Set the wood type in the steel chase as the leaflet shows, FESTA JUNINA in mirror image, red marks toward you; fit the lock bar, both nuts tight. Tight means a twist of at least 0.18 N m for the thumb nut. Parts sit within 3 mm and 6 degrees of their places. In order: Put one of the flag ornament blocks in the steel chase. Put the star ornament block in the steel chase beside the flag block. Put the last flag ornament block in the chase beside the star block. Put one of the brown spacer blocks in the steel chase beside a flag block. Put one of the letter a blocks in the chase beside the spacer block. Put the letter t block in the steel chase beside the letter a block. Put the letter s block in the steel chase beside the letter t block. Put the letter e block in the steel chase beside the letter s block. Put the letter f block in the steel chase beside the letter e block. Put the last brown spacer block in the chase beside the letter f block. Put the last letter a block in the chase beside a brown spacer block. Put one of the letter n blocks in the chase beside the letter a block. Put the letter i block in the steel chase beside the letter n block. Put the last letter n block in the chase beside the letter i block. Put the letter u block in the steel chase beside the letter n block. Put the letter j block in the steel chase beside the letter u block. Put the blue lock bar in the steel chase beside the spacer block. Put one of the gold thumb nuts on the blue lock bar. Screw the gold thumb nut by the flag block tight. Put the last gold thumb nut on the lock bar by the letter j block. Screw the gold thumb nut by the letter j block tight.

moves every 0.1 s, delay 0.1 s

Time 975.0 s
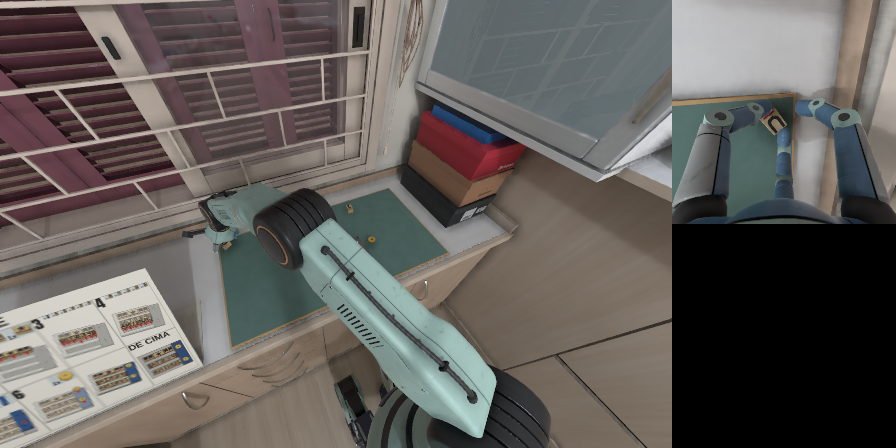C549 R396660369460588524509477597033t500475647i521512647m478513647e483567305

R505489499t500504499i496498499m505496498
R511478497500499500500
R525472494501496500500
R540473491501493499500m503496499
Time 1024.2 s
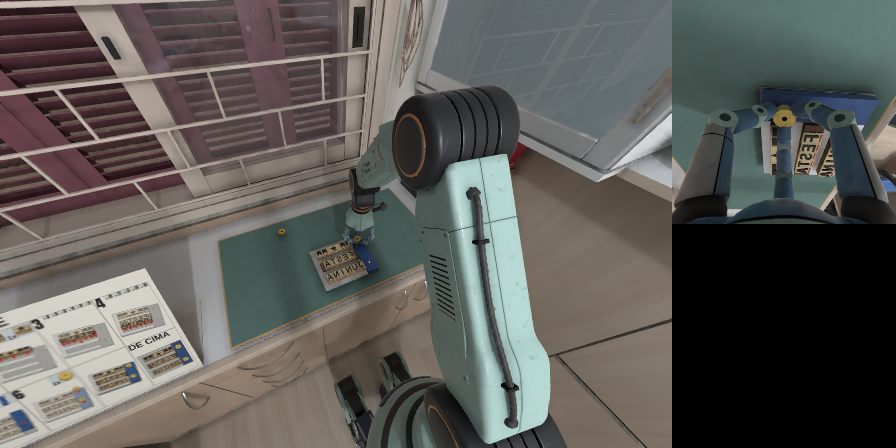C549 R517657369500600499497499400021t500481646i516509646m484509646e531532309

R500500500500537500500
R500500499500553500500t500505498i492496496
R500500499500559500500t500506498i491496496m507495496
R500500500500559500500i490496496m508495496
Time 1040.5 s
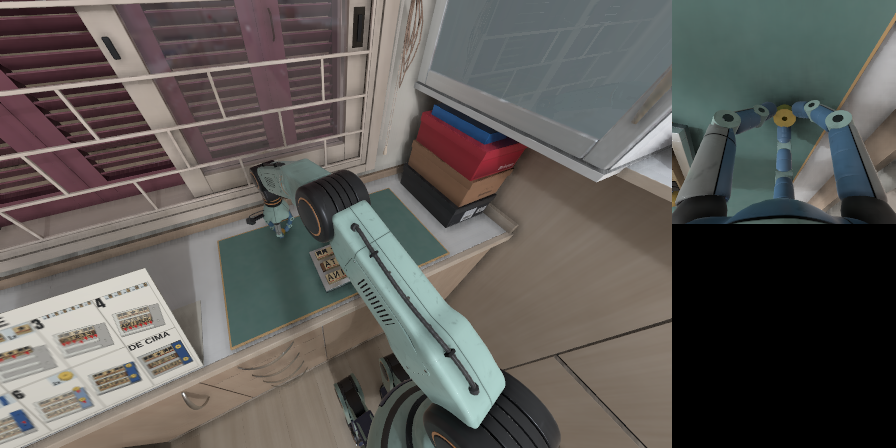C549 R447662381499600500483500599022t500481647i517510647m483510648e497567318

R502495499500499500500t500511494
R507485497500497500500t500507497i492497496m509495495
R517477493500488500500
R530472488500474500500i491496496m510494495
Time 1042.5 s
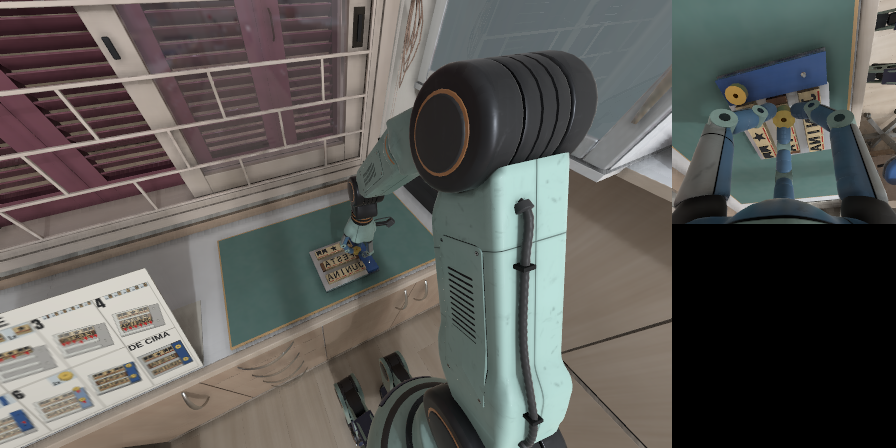C549 R518651352500600500473500404020t500482645i515508645m484509646e532522297

R517508493500489499500
R507504497t500508497i490496496m512492494
Rt500506497i493497497m509494495
hold
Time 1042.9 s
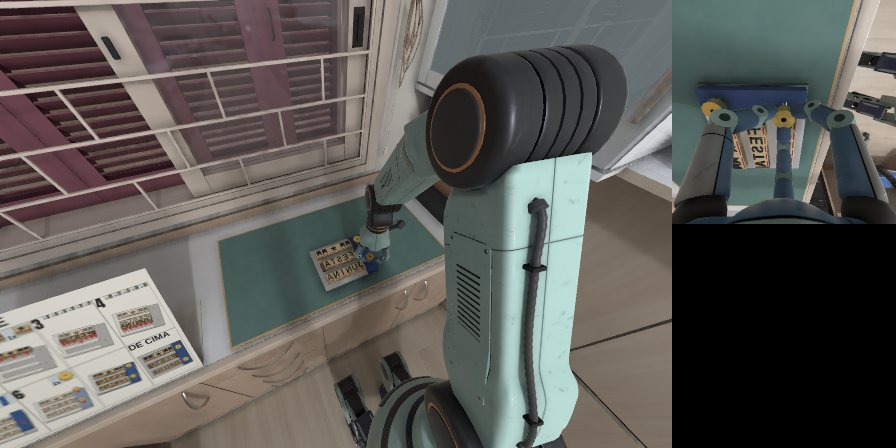C549 R526654348500600500492500400020t500482645i515508645m484509646e535521296

hold
R500502500
R500503500
R500503500
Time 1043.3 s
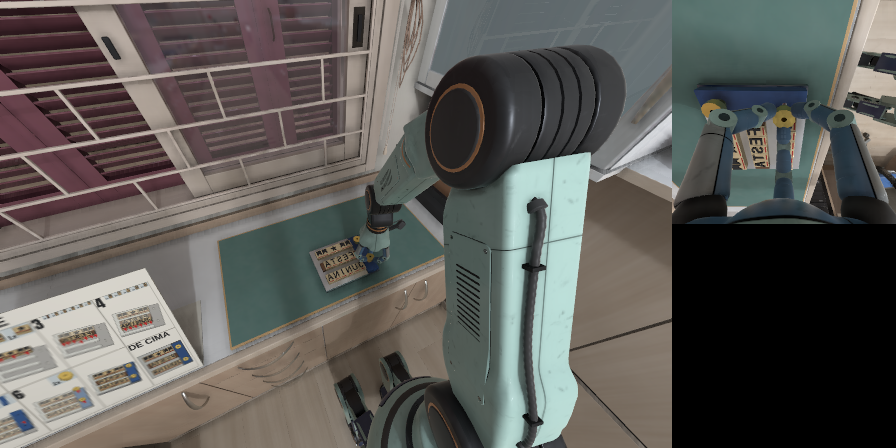C549 R526654348500600500492500400021t500481645i516509645m484509646e535522297

R500503500
R500503500
R500503500
R500503500
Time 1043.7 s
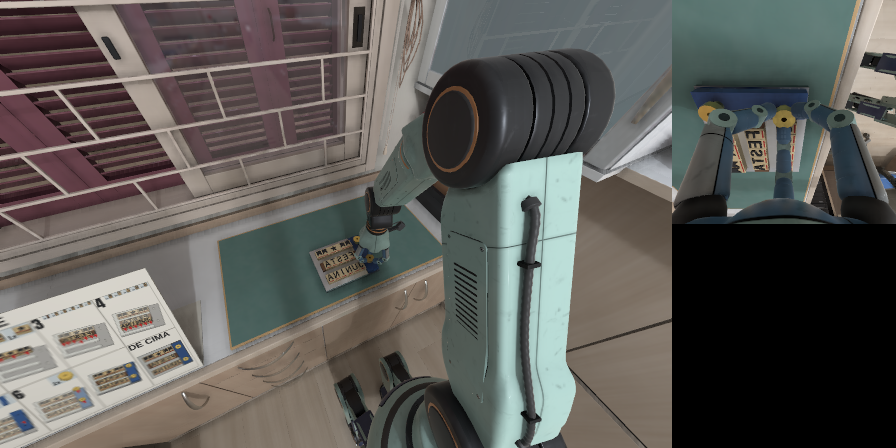C549 R527655348500600500491500400021t500481645i516509645m484509646e535522298

R500503500
hold
Rt500508497i490496496m510493495
Rt500509497i489495495m512492494
Rt500510496i487494494m514491493
R499502500500504500500i488495494m513492493
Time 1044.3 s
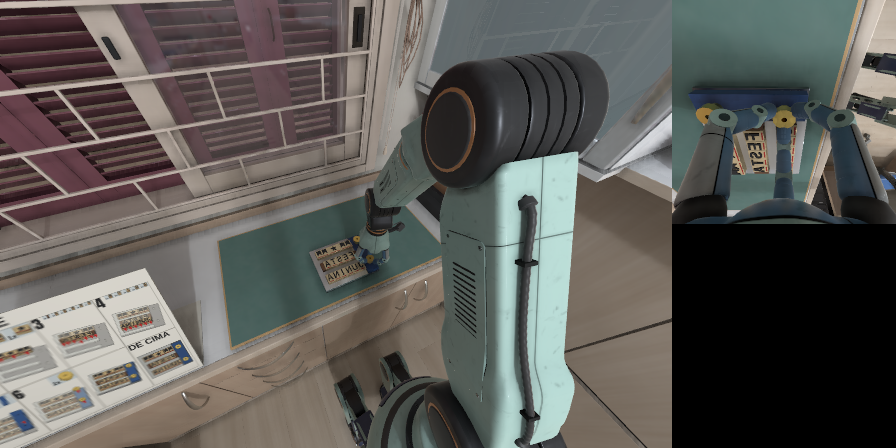C549 R527656348500600500491500400021t500482645i516509645m484509645e535523298

R499502500500525500500t500508496i489495495m511492494
R500502500500547500500t500508497i490496496m510493495
R500501500500557500500t500507497i490497496m509492495
R499501500499560500500i490498496
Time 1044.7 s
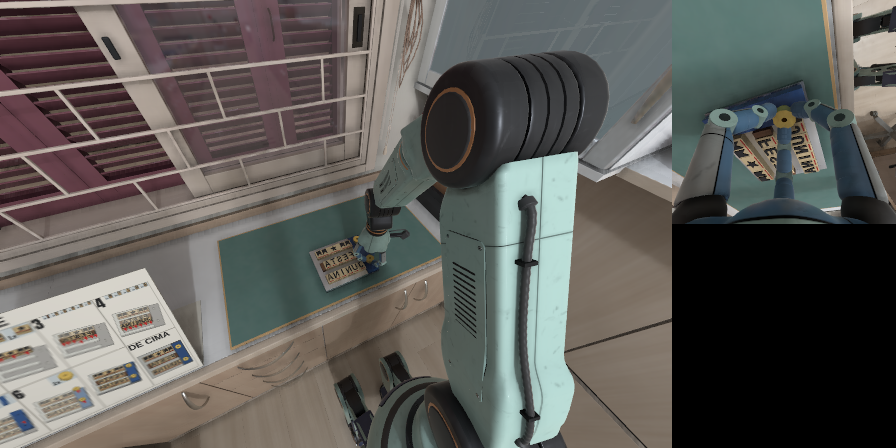C549 R527656348500600500447500415020t500482645i516508645m484509645e535523298

R499502501499560500500m508493495
R500502501500559500500t500507498i491498497m508493496
R500502500500559500500i491498497
R499502501500559500500
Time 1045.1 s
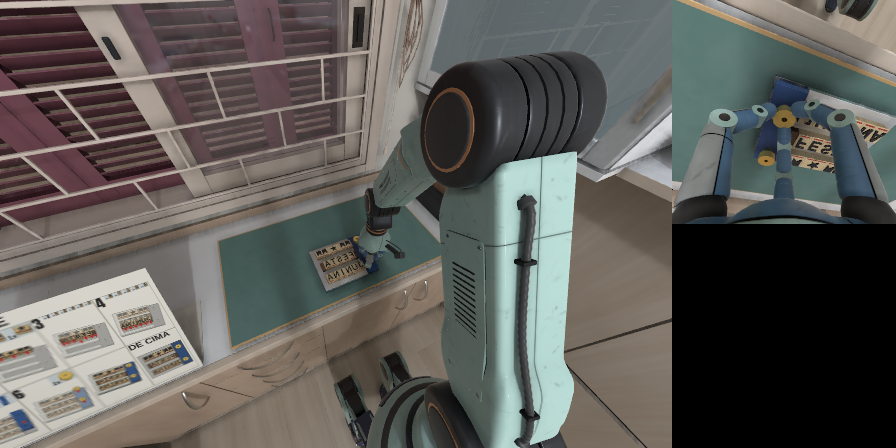C549 R527656348500600500401500487021t500482645i517508645m484509645e535523299

R499502501500561500500
R500502501500561500500
R500502501500559500500
R500502501500559500500
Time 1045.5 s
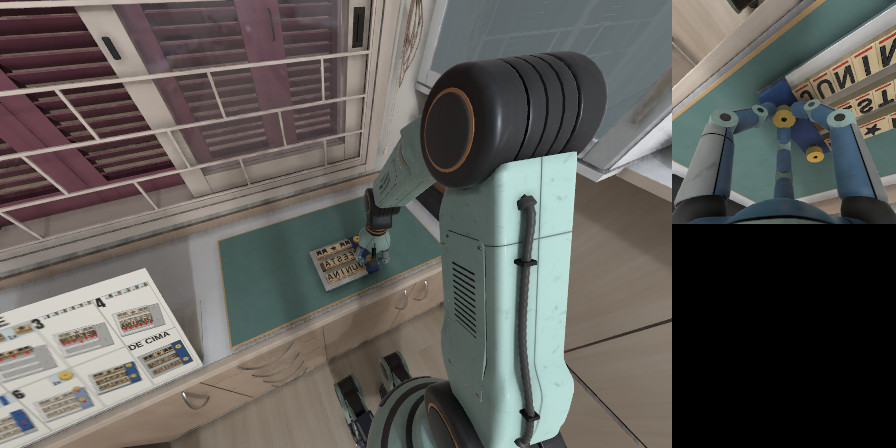C549 R527656348500600500429500570021t500481646i517508645m484509646e535523299

R500502501500559500500
R500502501500559500500
R500502501500560500500t500507497i491499497m507493496
R500502501500560500500i491500497
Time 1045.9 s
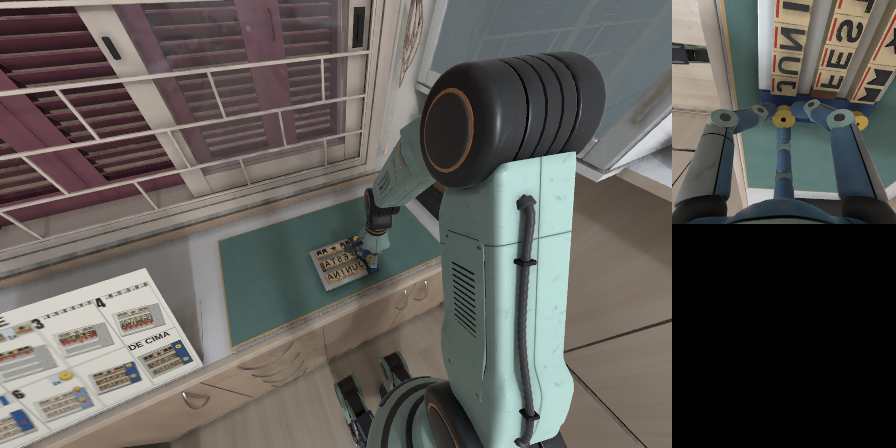C549 R527656348500600499509501600021t500481646i516508645m484509646e535523299

R500502500500561500500
R500502500500560500500i492499497
R501502500500559500500
R501502500500561500500
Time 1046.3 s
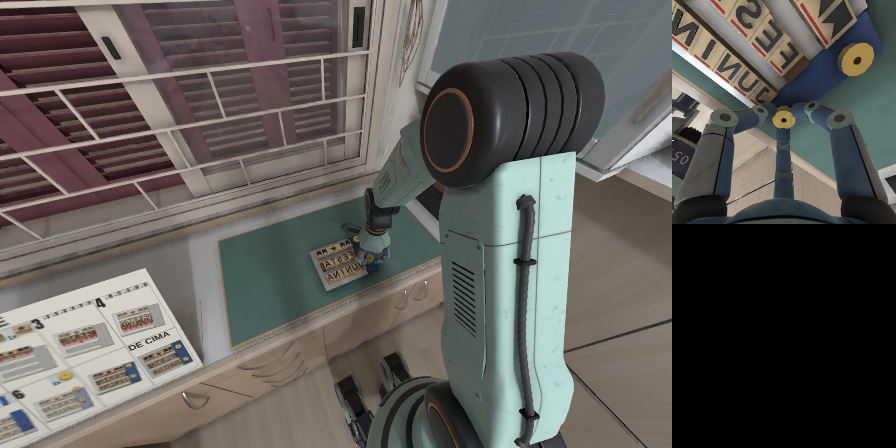C549 R526656348500600499583500556021t500482646i515509645m483509646e535523299

R500502500500561500500
R500502500500559500500
R500502500500559500500
R500502500500559500500
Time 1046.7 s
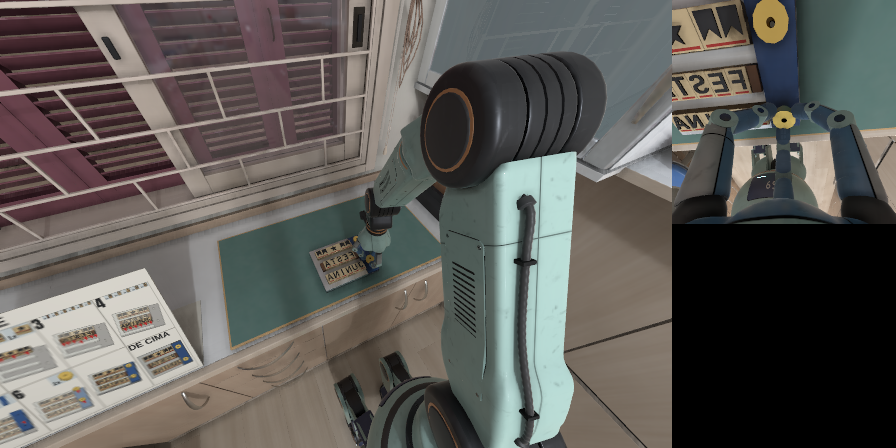C549 R526656349499600500595500469021t500482645i515509645m483509646e535523299

R500502500500560500500
R500502499500556500500
R500502499499535500500i493497497m509494496
hold
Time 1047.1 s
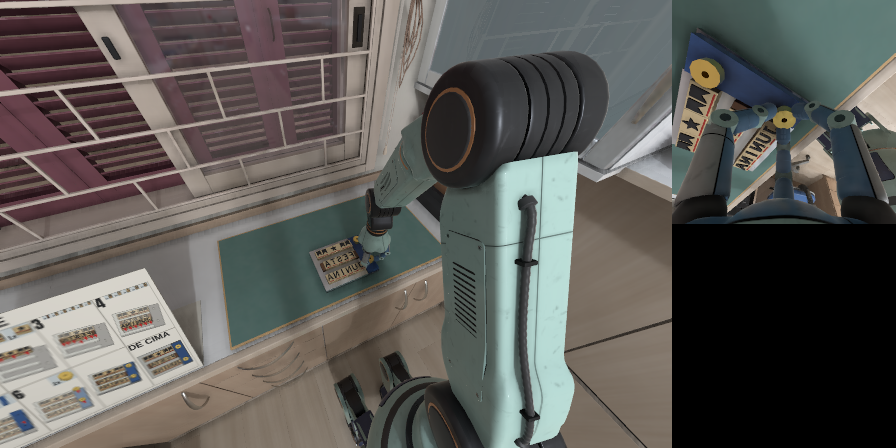C549 R527656349499600500548501413021t500482645i515510645m483509646e535523298

hold
R499502500500501499500
hold
R500502500500500500500
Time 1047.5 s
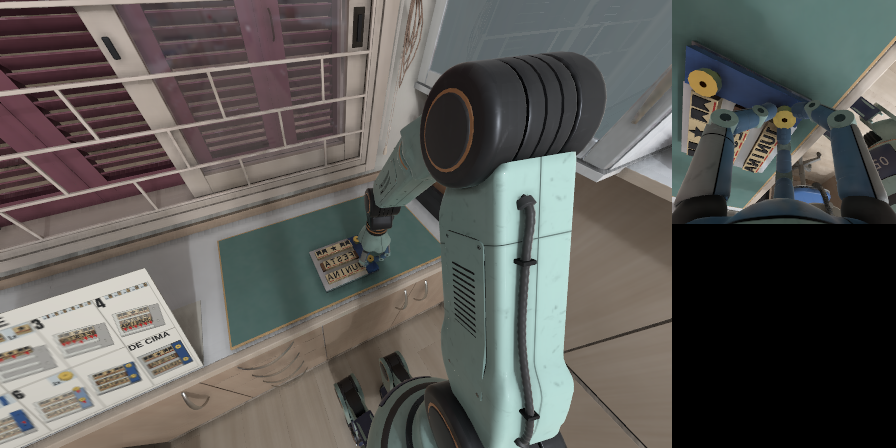C549 R526656349500600500538500407021t500482645i516509645m484510646e534523299

hold
hold
R500500499t500505498i494498498m507495497
R500499499500496500500t500502499i498499499m502498499
R500500500500475500500t500499500i501501500m499501500
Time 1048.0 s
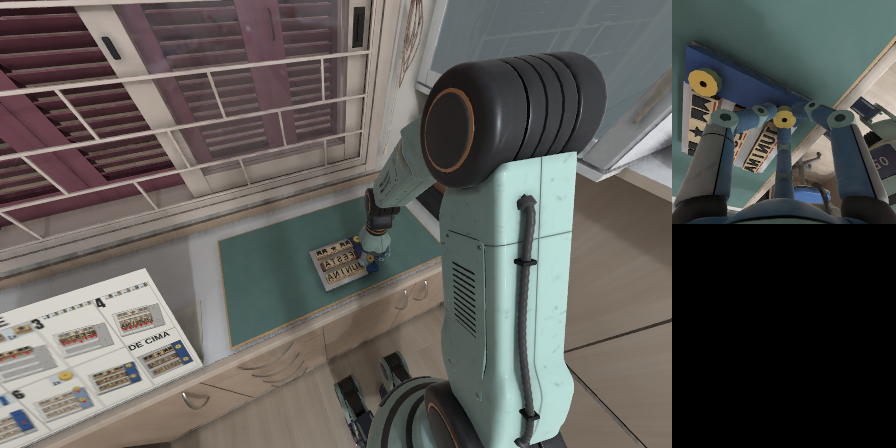C549 R527656348500600500538500407021t500482645i516509646m483510646e535523298

R500500500500453500500t500497500i503502500m497502500
R500500500500444500500t500496500i504502500m497503500
R500500500500442500500m498502500
R500500500500440500500m498501500
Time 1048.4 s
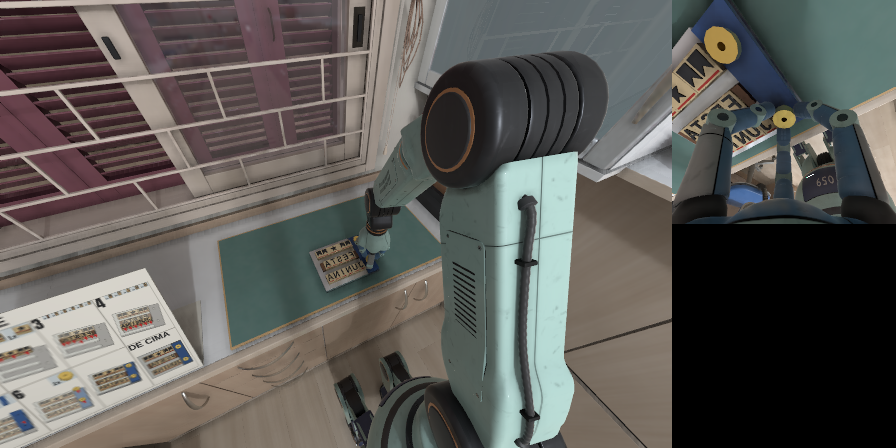C549 R527656348500600500582500443027t500479646i518511646m481511646e535523298

R500500500500440500500t500498500i502501500m498501500
R500500500500442500500t500498501i502501501
R500500500500442500500t500498501
R500500500500440500500
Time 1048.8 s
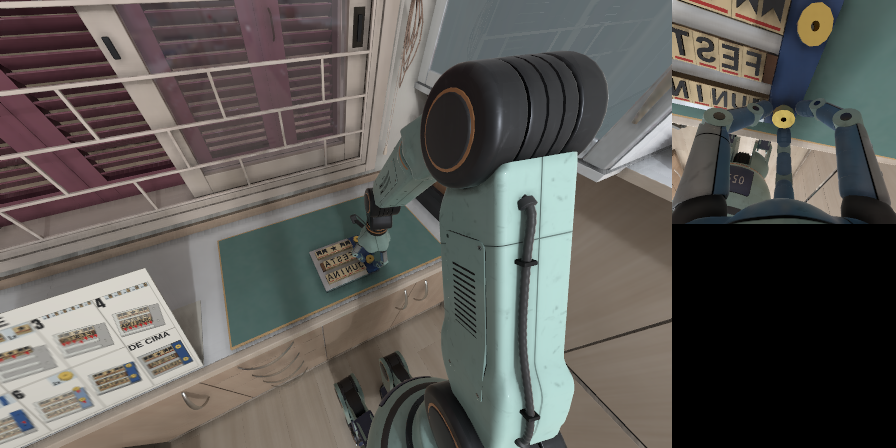C549 R527656348500600500596500528033t500476646i521512646m478512646e535523298

R500500500500441501500t500499500
R500500500500441501500
R501500500500441500500
R500500500500442500500
